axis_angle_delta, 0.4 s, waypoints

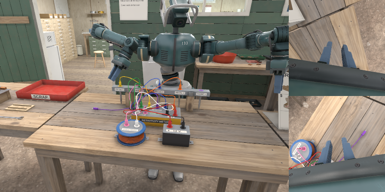R 445 -327 235, 41 -45 -80, -74 -68 0, 26. L 598 412 272, 9 14 -99, 82 -57 -1, 26. Base. Camera 1355 -17 539, -91 -13 -40, -15 99 0

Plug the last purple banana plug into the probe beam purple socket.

right position: -3.0 -5.7 -5.8; rotation: -0.30 -0.13 -0.94 34.4
left position: 0.0 0.0 0.0
base: 0.0 0.0 0.0
